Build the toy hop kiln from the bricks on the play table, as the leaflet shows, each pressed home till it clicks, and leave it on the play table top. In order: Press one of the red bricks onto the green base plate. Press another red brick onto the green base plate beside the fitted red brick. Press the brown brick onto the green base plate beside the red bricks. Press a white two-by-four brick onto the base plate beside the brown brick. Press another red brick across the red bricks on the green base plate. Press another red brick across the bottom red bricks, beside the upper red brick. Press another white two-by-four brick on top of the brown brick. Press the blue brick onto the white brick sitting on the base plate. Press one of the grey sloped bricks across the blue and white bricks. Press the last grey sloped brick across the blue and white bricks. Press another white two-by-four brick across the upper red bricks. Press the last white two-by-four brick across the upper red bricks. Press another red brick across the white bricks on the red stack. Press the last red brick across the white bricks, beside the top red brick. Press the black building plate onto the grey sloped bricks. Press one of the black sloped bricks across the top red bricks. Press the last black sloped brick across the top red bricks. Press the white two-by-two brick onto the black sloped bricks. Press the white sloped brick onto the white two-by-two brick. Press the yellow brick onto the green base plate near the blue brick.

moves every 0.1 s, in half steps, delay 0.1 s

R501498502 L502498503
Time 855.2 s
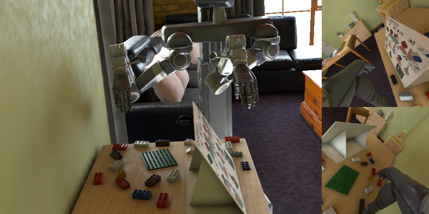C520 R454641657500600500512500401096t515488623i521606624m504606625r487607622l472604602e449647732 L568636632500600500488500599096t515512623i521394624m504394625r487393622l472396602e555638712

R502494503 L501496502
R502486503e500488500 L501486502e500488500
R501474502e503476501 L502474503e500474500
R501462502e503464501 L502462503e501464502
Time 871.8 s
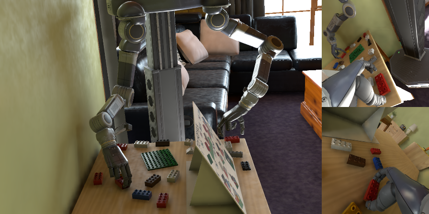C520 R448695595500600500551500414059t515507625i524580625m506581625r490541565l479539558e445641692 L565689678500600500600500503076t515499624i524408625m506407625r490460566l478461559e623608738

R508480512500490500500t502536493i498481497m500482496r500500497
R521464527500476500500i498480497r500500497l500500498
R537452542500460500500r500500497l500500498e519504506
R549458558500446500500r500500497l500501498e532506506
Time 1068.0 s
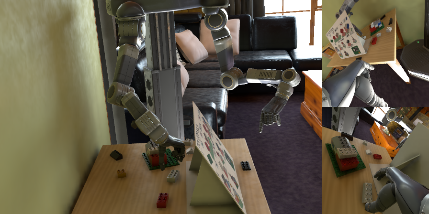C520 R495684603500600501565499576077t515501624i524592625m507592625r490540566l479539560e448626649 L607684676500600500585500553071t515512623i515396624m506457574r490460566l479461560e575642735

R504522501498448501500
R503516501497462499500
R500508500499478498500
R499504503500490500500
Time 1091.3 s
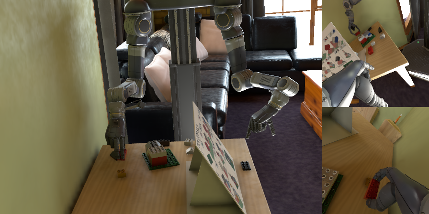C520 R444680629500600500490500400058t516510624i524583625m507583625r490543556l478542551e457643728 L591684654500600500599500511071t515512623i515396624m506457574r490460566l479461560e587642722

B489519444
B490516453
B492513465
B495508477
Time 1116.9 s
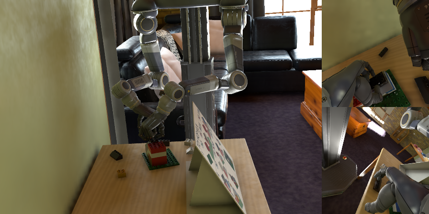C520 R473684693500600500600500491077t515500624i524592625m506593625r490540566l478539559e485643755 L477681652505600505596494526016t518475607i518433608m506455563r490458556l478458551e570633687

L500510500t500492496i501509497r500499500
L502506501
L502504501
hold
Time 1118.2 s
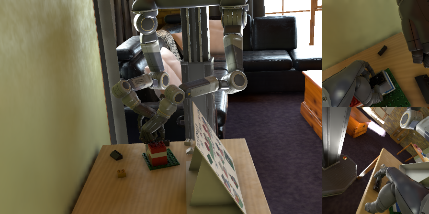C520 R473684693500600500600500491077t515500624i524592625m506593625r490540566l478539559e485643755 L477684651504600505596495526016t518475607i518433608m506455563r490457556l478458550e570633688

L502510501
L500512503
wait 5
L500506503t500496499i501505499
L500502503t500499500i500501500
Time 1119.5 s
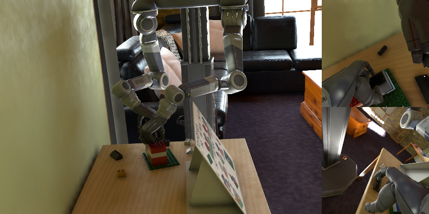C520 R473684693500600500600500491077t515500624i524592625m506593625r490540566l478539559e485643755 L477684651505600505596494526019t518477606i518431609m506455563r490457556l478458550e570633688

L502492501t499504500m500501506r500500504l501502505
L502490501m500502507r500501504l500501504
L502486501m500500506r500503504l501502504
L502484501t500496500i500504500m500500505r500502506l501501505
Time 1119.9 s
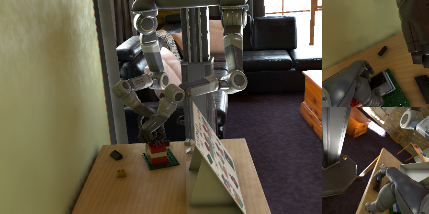C520 R473684693500600500600500491077t515500624i524592625m506593625r490540566l478539559e485643755 L477683652505600505596494526026t516482606i517424608m506457570r490458560l478460555e570633688

L502486501499500502500i500505500
L500488500498500503500t500496500i500505500m500500502
L502494501496500502500i500505500
L502498501496502502500i501505500
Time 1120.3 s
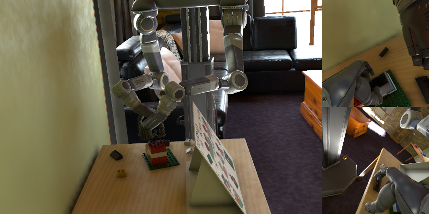C520 R473684693500600500600500491077t515500624i524592625m506593625r490540566l478539559e485643755 L477680651503600504596496526020t516478606i517430608m506457574r490459565l479461559e571633688

L502500501498502503500t501498500i501505500
L502498501498500503500t501497500i501505500
L502500501498500503500t500496500i500505500
L500500500498502503500t500496500i500505500
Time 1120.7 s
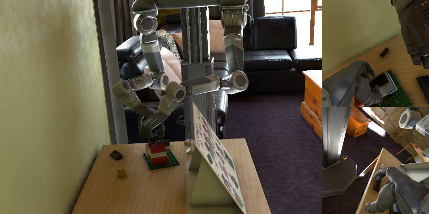C520 R473684693500600500600500491077t515500624i524592625m506593625r490540566l478539559e485643755 L477680651501600501597498525014t517475606i518436608m506457574r490459566l479461559e571634689

L500502500t500496500i500505500
L502504501497500500500t501496500i501505500
L502504501t501496500i501505500
L502504501500500500500t500496500i500505500
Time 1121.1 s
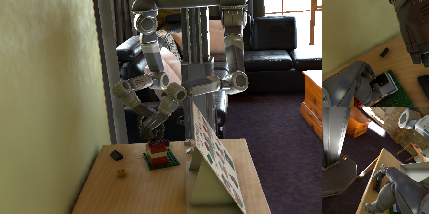C520 R473684693500600500600500491077t515500624i524592625m506593625r490540566l478539559e485643755 L477681651500600500597500525006t517470607i519442608m506457574r490459566l479461559e572634690

L502506501t500496500i500505500
L502508501t500496500i501505500
L502512501t500496500
L502518504t500496500
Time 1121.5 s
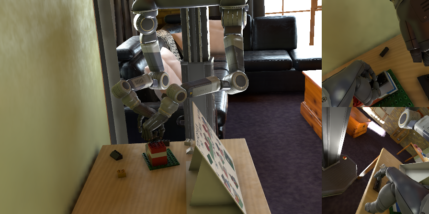C520 R473684693500600500600500491077t515500624i524592625m506593625r490540566l478539559e485643755 L477682650500600500597500525000t518465606i519448608m506457574r490459566l479461559e572634690

L504526505t500497500
L505532506t500497501
L505536506
L505538506t500498501
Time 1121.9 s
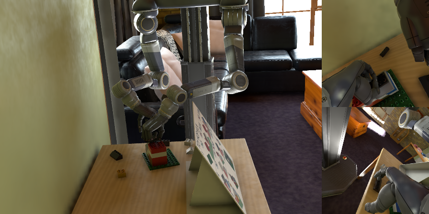C520 R473684694500600500600500491077t515500624i524592625m506593625r490540566l478539559e485642755 L477683650499600499597502525000t518461605i520450606m506457574r490459566l479461559e572634690

L505538506t500498502
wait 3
R498500499
Lt500503502i499498502
Lt501496499i500504499m500500499r500500499l500500499
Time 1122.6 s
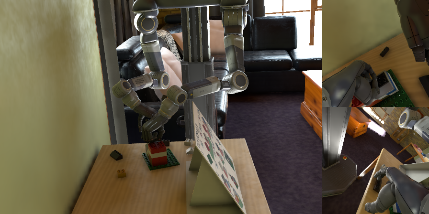C520 R473684694500600499600500491077t515500624i524592625m506593625r490540566l478539559e485643755 L476684650498600499597502525000t517461604i520450606m506457574r490459566l479461559e571634690

Lt502489495i502510495m500500497r500500497l500500498
L508532506t503484493i503513493l501500497
L508522506m500500497r500500497
L508512506t503485493l501500498
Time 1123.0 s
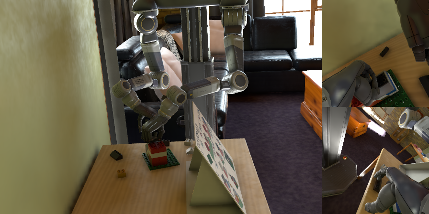C520 R473684694500600500600500491077t515500624i524592625m506593625r490540566l478539559e485643755 L476684650499600499597502525000t517461603i520450604m506456572r490459563l479461557e571634690

L508506506t502493499i501504497m500500499l500499500
L507502505t499508502i498488502m500500502r500500502l500500502
L505496506t499519502i497478502
L504488505t498521503m500500502r500500502l500500502
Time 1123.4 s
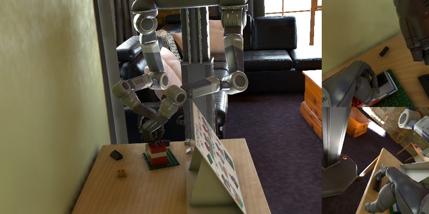C520 R473684693500600500600500491077t515500624i524592625m506593625r490540566l478539559e485643755 L477684650500600500597500525000t517460604i520448605m506456571r490460562l479461556e572635690

L503482502t499516501i498485500m500500502r500500502l500500502
L502480501t500507500i499494500m500500502r500500502
L505484503500502500500t501502500
L515488506500506500500
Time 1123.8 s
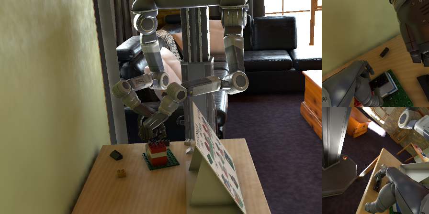C520 R473684693500600500600500491077t515500624i524592625m506593625r490540566l478539559e485643755 L477680651500600500597500525026t516482607i516425607m506457573r490460565l479461559e572634690

L541490514500514500500e531508512
L567490523500522500500
R507500497 L591492530500532500500
R514504490 L607498536500538500500
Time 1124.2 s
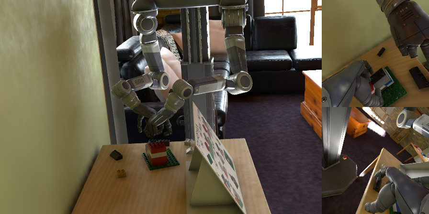C520 R473684693500600500600500491077t515500624i524592625m506593625r490540566l478539559e486643755 L486678653500600500599500515026t517482607i516425608m506457574r490460566l479461559e578637693

R531510478 L614504539500540500500
R545514463 L614508539501542498500
R550518460 L616514537501542498500
R545518463 L611522537501540498500
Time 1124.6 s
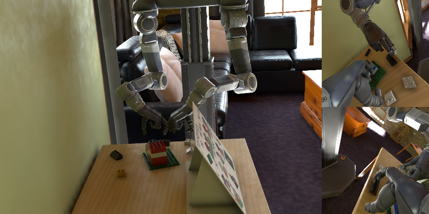C520 R479686688500600500600500491077t515500624i524592625m506593625r490540566l478539559e482643755 L510678661500600499599500485026t517482607i516425608m506457574r490460566l479461559e586642710

R529510476 L596524534501536498500
R512504489 L578522528501530498500
R504502498 L551516519502518497500
L527510510502510497500
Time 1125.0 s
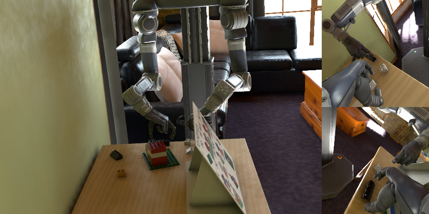C520 R486689682500600500600500491077t515500624i524592625m506593625r490540566l478539559e477643754 L531683668499600499591501460026t517482607i516425608m506457574r490460566l479461559e584643723

hold
hold
hold
hold
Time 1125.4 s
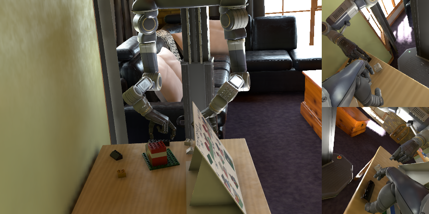C520 R486689682500600500600500491077t515500624i524592625m506593625r490540566l478539559e477643754 L534684669500600500590500456026t517482607i516425608m506457574r490460566l479461559e583643724

Lt500500501i500499502m500500501
Lt501504508i500493510m499499512
Lt503514515i501481516m499490532
R502500501 Lt498524515i505475513m499461546
Lt499524507i507481505m501441535
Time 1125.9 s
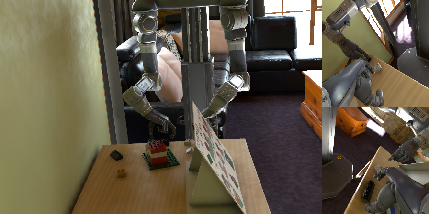C520 R486689682500600500600500491077t515500624i524592625m506593625r490540566l478539559e477643754 L534684669500600500590500456038t518488616i516414620m505455590r490460566l479461559e583643723

Li504495500m501450515
Lt499506498i503498499
hold
Lm500498500
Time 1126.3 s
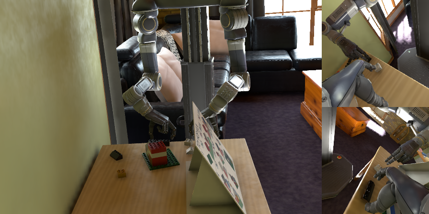C520 R486689682500600500600500491077t515500624i524592625m506593625r490540566l478539559e477643754 L534684669500600500590500456096t516511623i522400626m506396625r490460566l479461559e583643723

hold
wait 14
R500502503
R500506503
R500512503
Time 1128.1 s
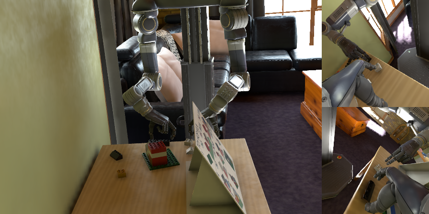C520 R486690683500600500600500491077t515500624i524592625m506593625r490540566l478539559e477643754 L534684669500600500590500456096t515512623i523399626m506394625r490460566l479461559e583643723

R499520504
R499524504
R500522503
R500512500
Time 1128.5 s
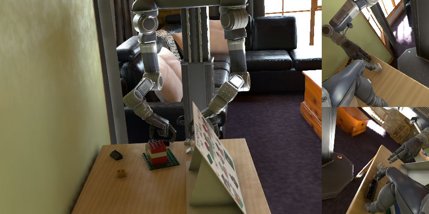C520 R486694683500600500600500491077t515500624i524592625m506593625r490540566l478539559e478643754 L534684669500600500590500456096t515512623i523399626m506394625r490460566l479461559e583643723

hold
hold
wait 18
R502502501t500507501i500495500m500495500
R502504501
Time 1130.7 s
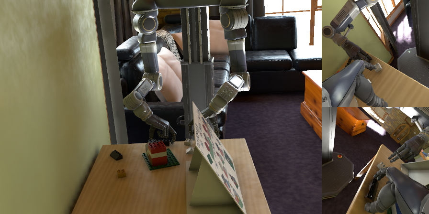C520 R486695683500600500600500491077t515500624i524592625m506593625r490540566l478539559e478643754 L534684669500600500590500456096t515512623i523398626m506394625r490460566l479461559e583643723

Rt500506500i500495500m500495500
R500500503t500503500i500495500m500495500
Rt500503500i500495500m500495500
Rt500504500i500495500m500495500
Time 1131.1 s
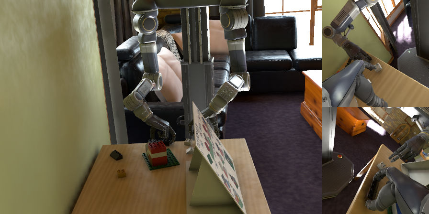C520 R486696683500600500600500491063t515508625i523586625m506586626r490540566l478539559e478643754 L534684669500600500590500456096t515512623i523398626m506394625r490460566l479461559e583643723

Rt500499500i500501500m500499500
Rt500512500i500495500m500495499r500500499l500500499
Rt501526497i499488499m500489498r500500497l501500497
Rt502536493i499482498m500483496
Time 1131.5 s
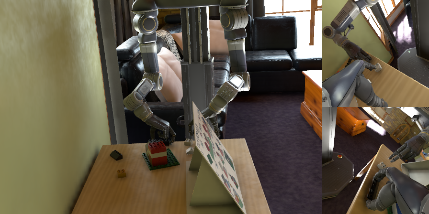C520 R486696683500600500600500491060t515509625i524584626m506584625r490540565l478539559e478643754 L534684669500600500590500456096t515512623i523398626m506394625r490460566l479461559e583643723

R500496500500502500500t502534493r500500497l501501497e490500503
R498490499500506500500t502535492i499480497m500481495r500500497e490500503
R500474493500516500500r500500497l500500498e491500509
R499448484500534500500r500500497l500500498e491498516
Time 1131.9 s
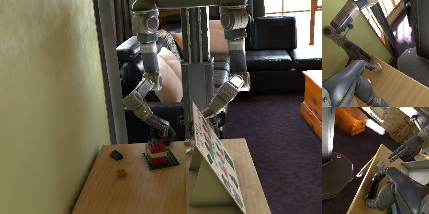C520 R486695683500600500599500489058t515511625i524583625m507583625r490540561l479540555e478643754 L534684669500600500590500456096t515512623i523398625m506394625r490460566l479461559e583643723

R495418472499556502500
R492390460499578502500t503535492r500501497l500501498
R489370450499596502500
R488370448500600500500
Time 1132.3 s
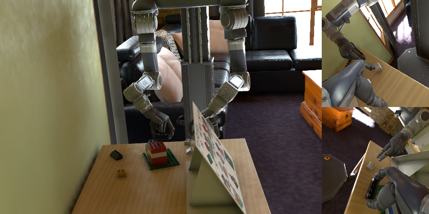C520 R486683678499600500592501460058t515510624i524583625m507583625r490540558l479541553e477643757 L534684669500600500590500456096t515512623i523398625m506394625r490460566l479461559e583643723

R494416459498580499500t504535492r499501499l500501499
R494458464500570500500
R495478465500570500500
R497490463500570500500m499482496r500502499l500500499
